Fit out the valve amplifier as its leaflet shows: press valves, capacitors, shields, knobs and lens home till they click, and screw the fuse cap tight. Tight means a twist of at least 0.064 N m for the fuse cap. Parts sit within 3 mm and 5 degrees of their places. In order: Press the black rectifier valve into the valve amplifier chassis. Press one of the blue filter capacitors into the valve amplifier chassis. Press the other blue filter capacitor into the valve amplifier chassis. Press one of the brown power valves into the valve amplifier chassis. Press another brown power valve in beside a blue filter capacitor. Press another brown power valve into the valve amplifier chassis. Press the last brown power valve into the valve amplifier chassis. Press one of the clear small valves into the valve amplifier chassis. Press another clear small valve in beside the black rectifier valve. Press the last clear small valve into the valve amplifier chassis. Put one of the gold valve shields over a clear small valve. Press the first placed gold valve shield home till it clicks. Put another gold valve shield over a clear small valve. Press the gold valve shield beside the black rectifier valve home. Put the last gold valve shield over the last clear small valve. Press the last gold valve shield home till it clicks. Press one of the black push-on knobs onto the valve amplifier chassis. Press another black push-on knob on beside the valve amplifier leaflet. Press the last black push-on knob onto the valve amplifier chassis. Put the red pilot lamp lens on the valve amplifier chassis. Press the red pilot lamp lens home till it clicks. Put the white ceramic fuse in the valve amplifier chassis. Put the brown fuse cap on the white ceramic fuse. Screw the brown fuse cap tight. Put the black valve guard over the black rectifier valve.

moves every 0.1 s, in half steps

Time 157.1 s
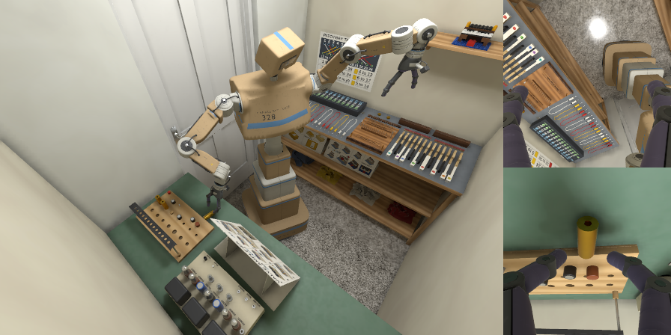C548 R425785442461586468564500423043t500470646i500530647e410693472 L653645493500600500405500470126t500575646i500426647e607613529

R501496501
R501498501
R501510501
R502524504
R500532506
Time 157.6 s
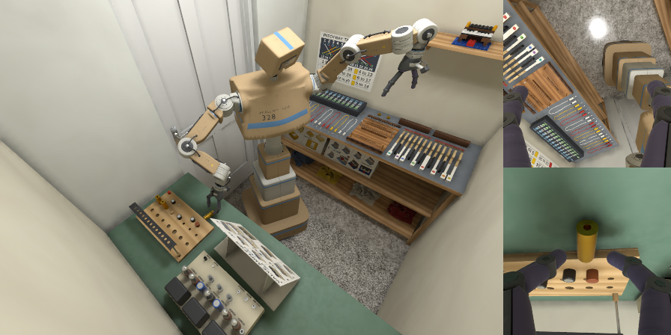C548 R425788442461586468564500423043t500470646i500530647e410694472 L653645493500600500405500470126t500575646i500426647e607613529

R500532506
R502526504
R502520504
R501516501
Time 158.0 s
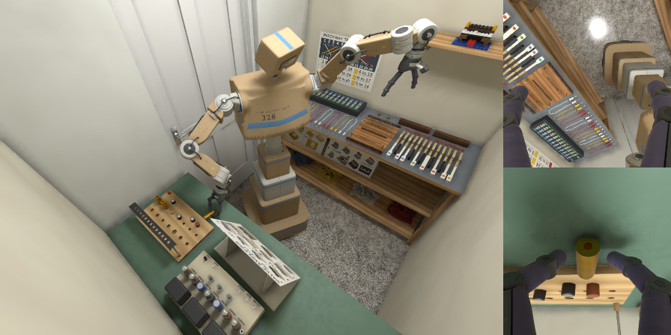C548 R425794442461586468564500423043t500470646i500530647e411697472 L653645493500600500405500470126t500575646i500426647e607613529

R501512501
R500506503
R500500503500502500500
hold
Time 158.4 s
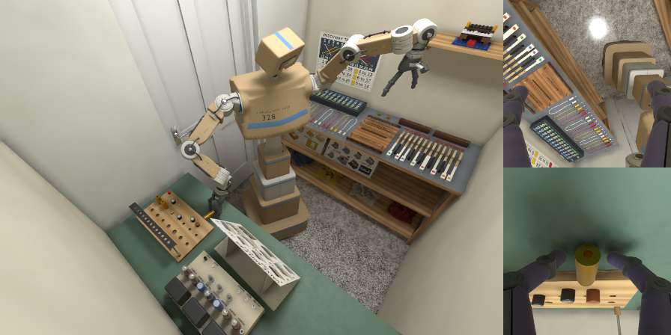C548 R425796442461586468563500423043t500470646i500530647e412698473 L653645493500600500405500470126t500575646i500426647e607613529

Rt500505500i500495500
hold
Rt500505500i500495500
Rt500505500i500494500
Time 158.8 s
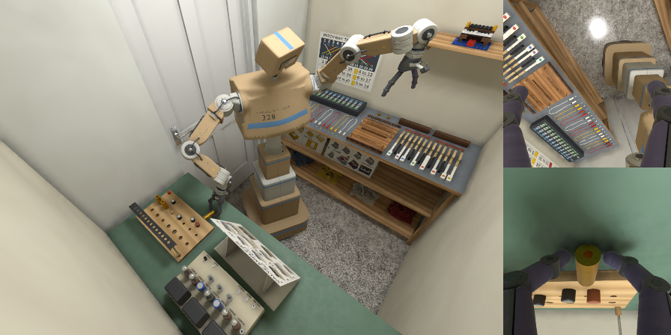C548 R425796442461586468563500422034t500474646i500525647e412698472 L653645493500600500405500470126t500575646i500426647e607613529

Rt500505500i500495500
Rt500505500i500494500
Rt500505500i500494500
Rt500501500i500498499
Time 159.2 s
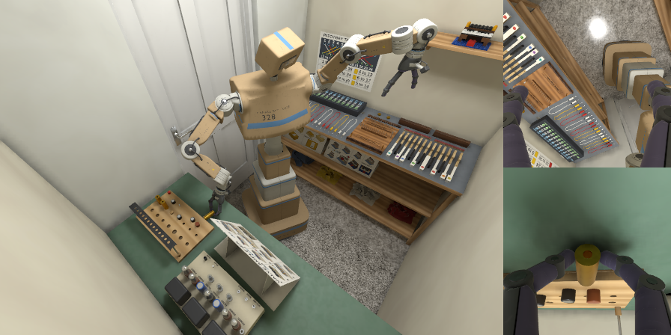C548 R425796442461586468563500422024t500480646i500521647e412698472 L653645493500600500405500470126t500575646i500426647e607613529

Rt500514494i500477490
Rt500529485i500458475
Rt500538476i500449461
hold
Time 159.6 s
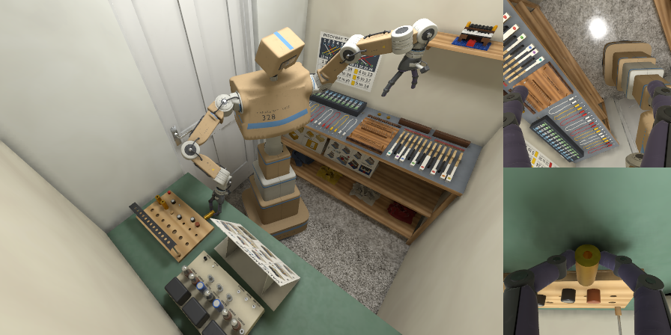C548 R425796442461586468563500422020t500482645i500518646e412698472 L653645493500600500405500470126t500575646i500426647e607613529

Rt500536478i500449462
Ri500449461
hold
R501496501
R501490501
R501480501
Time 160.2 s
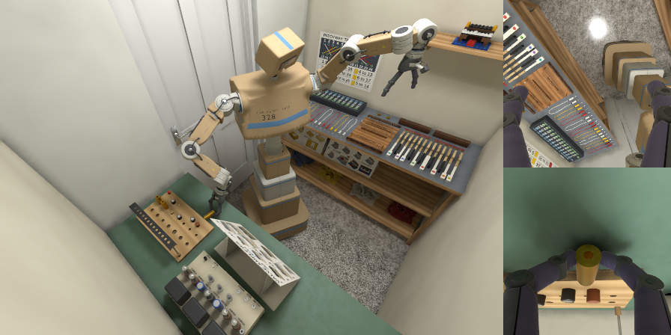C548 R425796442461587468563500422019t500483644i500519646e412698472 L653645493500600500405500470126t500575646i500426647e607613529

R500472503
R500470503
R500476503
R501484501500500500500
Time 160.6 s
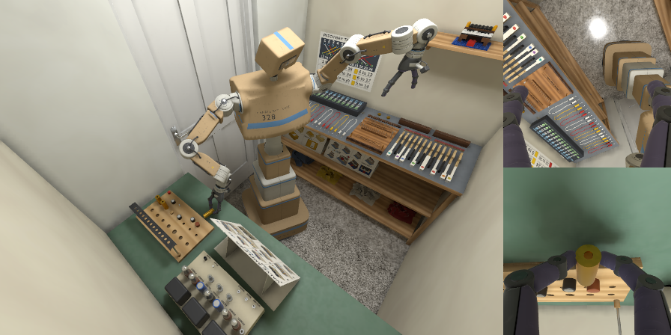C548 R425791443461587468563500423019t500483644i500519646e411696472 L653645493500600500405500470126t500575646i500426647e607613529

R499490501
hold
hold
hold
R503492503 L502494504
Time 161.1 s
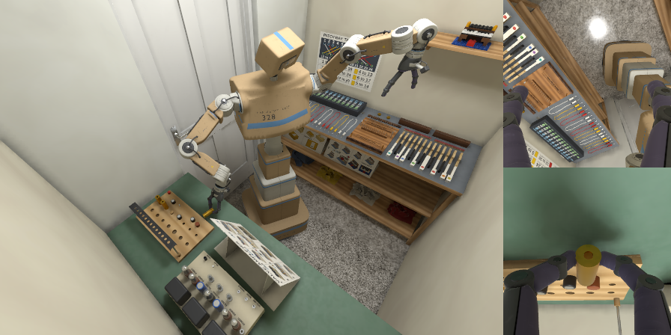C548 R425790442461587468563500423019t500483644i500519646e410696472 L653645493500600500405500470126t500575646i500426647e607613529

R503480503e495502514 L502480504e504488496
R501462501e490498526 L499464504e503468497
R497450503e490490529 L499452504e504460496
R500450503e494486524 L499450504e505462494
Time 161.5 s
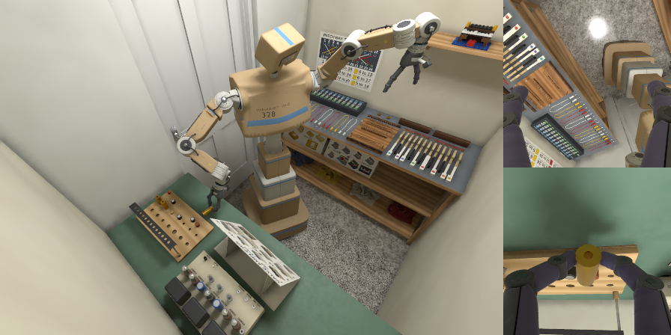C548 R425783442461587469563500423019t500483644i500519646e408695477 L653639493500600500405500470126t500575646i500426647e607608529

R500456503e496486521 L502458504e504462496
R501470501e499494521 L503474503e501468496
Re501506517 Le501486496
hold
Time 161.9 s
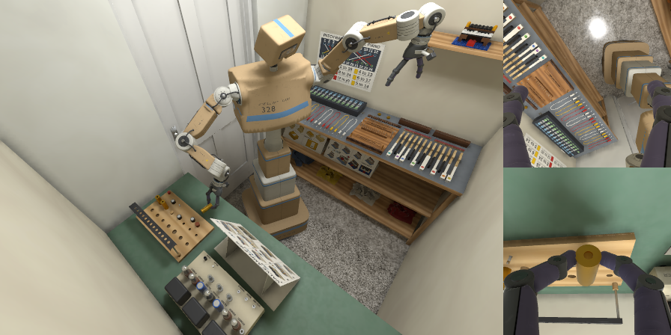C548 R425778442461587469563500423019t500483644i500519646e408693481 L654633493500600500405500470126t500575646i500426647e607601529

L499498504
hold
hold
R500488503
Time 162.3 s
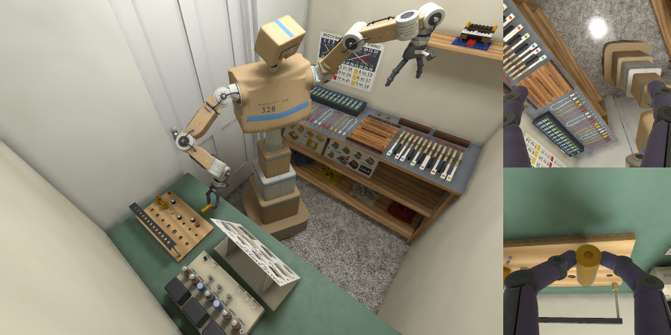C548 R425778442461587468563500423019t500483644i500519646e408694481 L653633493500600500405500470126t500575646i500426647e607601529

R501480501e501484484
R503472503e503464470
R500470503e506454464
R500474503e506464473
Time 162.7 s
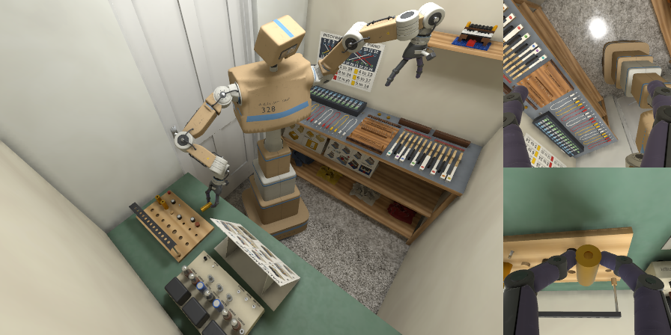C548 R425773442462587468563500423019t500483644i500519646e408687477 L653633493500600500405500470126t500575646i500426647e607601529

R500482503e505478483
Re504490490
hold
hold
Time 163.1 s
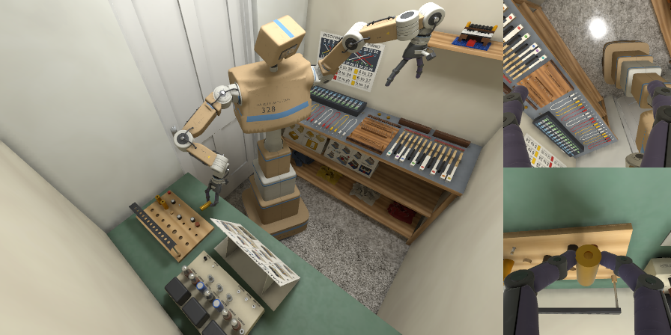C548 R425771442461587468563500423019t500483644i500519646e408684475 L653633493500600500405500470126t500575646i500426647e607601529

hold
B501500500
B506503500
B515509499
B525514499
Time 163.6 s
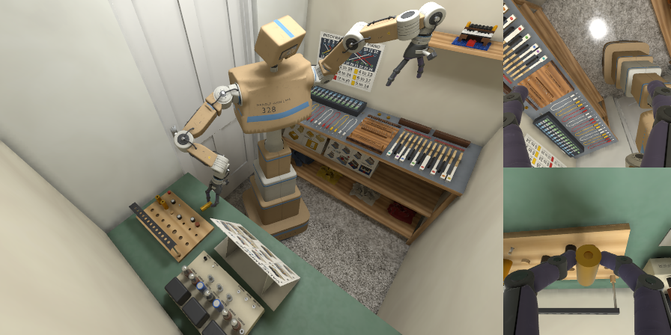C548 R427772441462587468563500423019t500483644i500519646e411685473 L654632491501600500405500470126t500575646i500426647e610602527

B531517499
R504496498t500534479i500448460 B532518499
B527515498
B518510499
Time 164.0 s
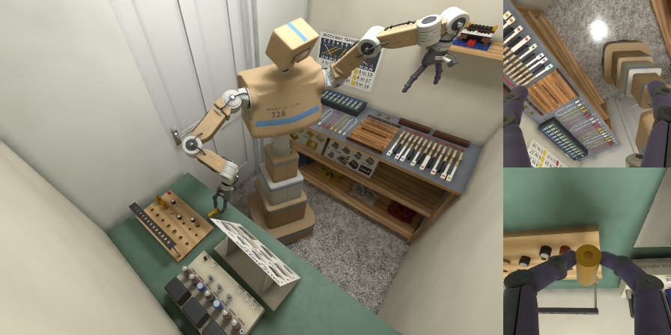C548 R438771430461587469563501422019t500483644i500519646e421685464 L667634479500600500405500470126t500575646i500426647e620602517

hold
hold
hold
hold
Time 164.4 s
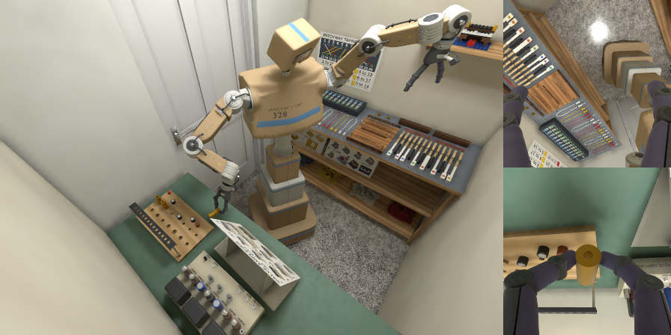C548 R438771430461587468563500422019t500483644i500519646e422684462 L667632480500600499405500470126t500575646i500426647e621601516

hold
hold
hold
hold
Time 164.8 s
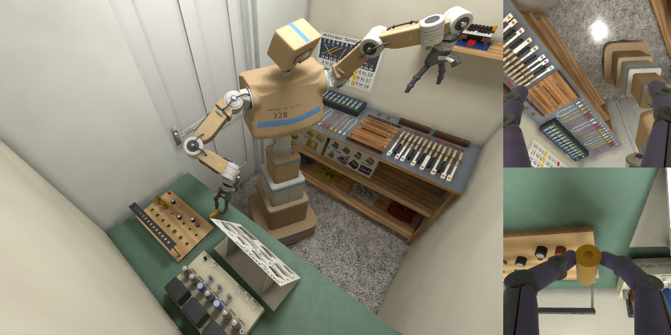C548 R439771429461587469563500422019t500483644i500519646e422684462 L667633479500600500405500470126t500575646i500426647e621601515

hold
hold
R501490501e504488490
R501480501e505474483
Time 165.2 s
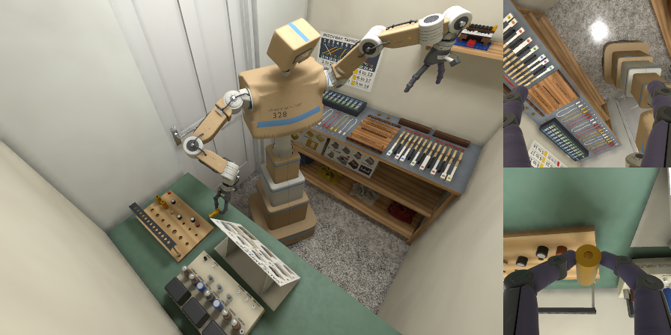C548 R439771430461587469563500422019t500483644i500519646e422684462 L667633479500600500405500470126t500575646i500426647e621602515

R501472501e508466480
R500468503e508462480
R500474503e506470484
R500482503e505480488
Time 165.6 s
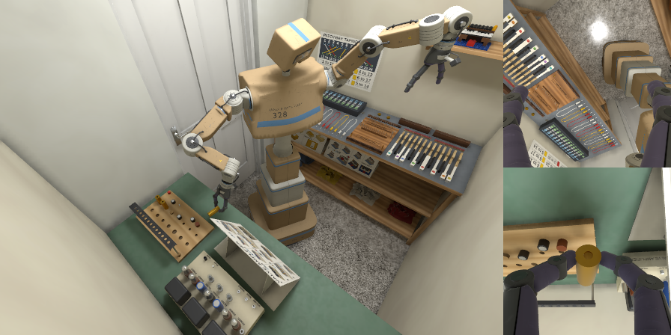C548 R439766430461587468563500422019t500483644i500519646e423676458 L667633479500600500405500470126t500575646i500426647e621601515

hold
hold
hold
B499500500
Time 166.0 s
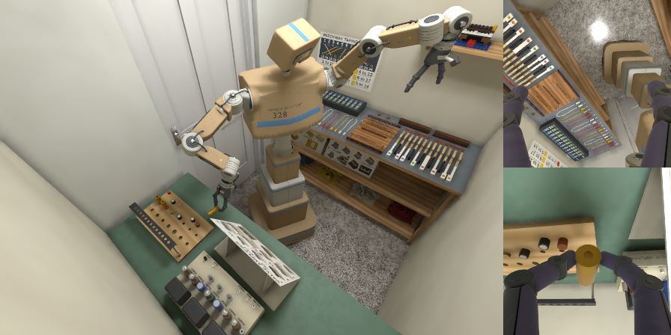C548 R439765430461587469563500422019t500483644i500519646e423675458 L667633479500600500405500470126t500575646i500426647e621601515

B492496500
B479489500
B470485500
B471486500
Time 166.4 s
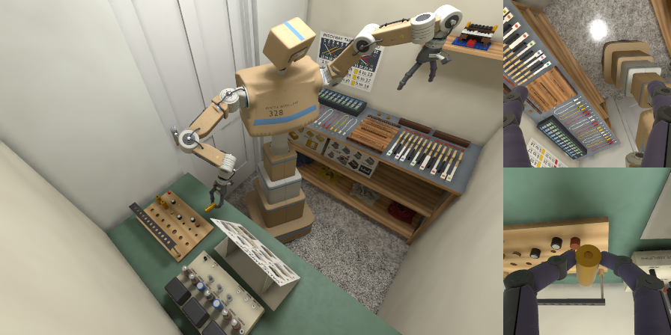C548 R432765437461587469563500422019t500483644i500519646e417675464 L660633486500600500405500470126t500575646i500426647e615601522

B481490500
hold
hold
hold
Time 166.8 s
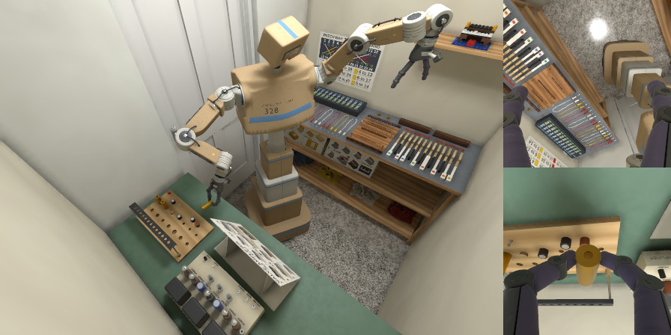C548 R430765439461587469563500422019t500483644i500519646e414676467 L658634488500600500405500470126t500575646i500426647e613602524

hold
hold
hold
hold
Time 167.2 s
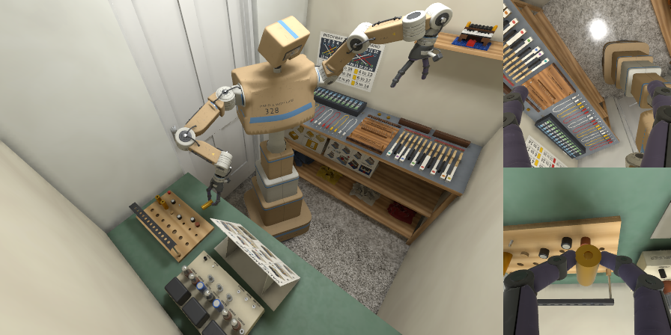C548 R429765440461587469563500422019t500483644i500519646e414675467 L657633489500600500405500470126t500575646i500426647e612601525

hold
hold
hold
R502488504
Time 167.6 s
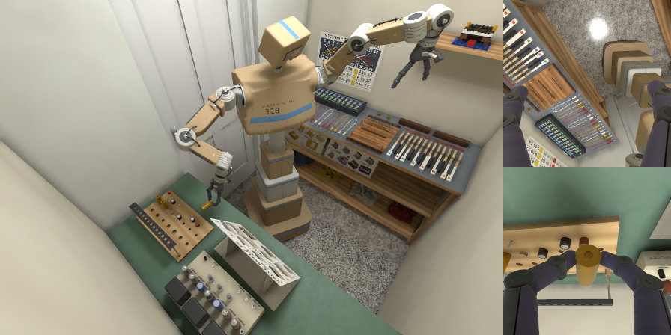C548 R429765439461587469563500422019t500483644i500519646e414675467 L658633488500600500405500470126t500575646i500426647e612601525

R499480504e505480491
R500474503e505466486
R501470501e508464486
R501474501t500534480i500448459e507474490
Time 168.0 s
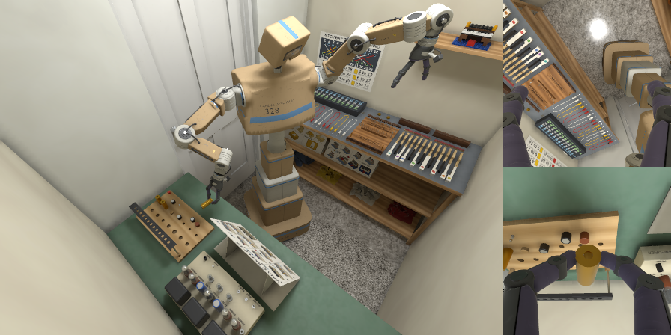C548 R429760439461587468563500422019t500483644i500519646e415670465 L658633488500600500405500470126t500575646i500426647e612601525

R500482503e504482493
hold
hold
hold
hold
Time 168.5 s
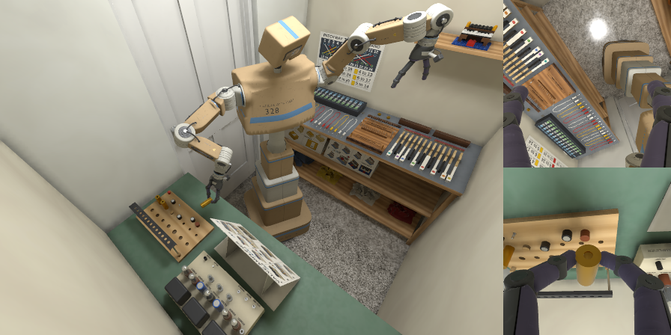C548 R429759439461587469563500422019t500483644i500519646e415668465 L658633488500600500405500470126t500575646i500426647e612601525

R501492501 L502494504
R501478501e503482497 L502480504e504486496
R500462503e501464499 L499464504e503466497
R502450504e501456499 L499452504e503458497
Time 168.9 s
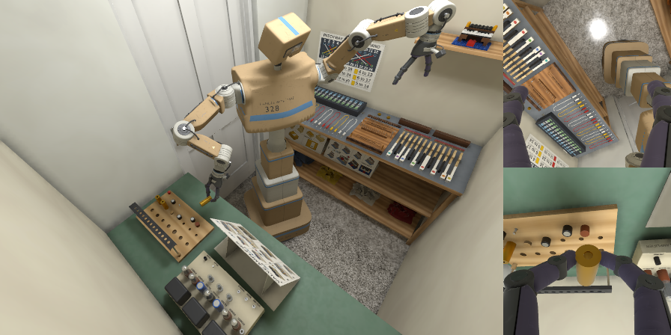C548 R429754439461587469563500422019t500483644i500519646e415664465 L658628488500600500405500470126t500575646i500426647e612598525

R502448504e501456499 L499450504e505462494
R501454501e503458497 L502456504e505462494
R501470501e504468498 L502474504e501468496
L502488504
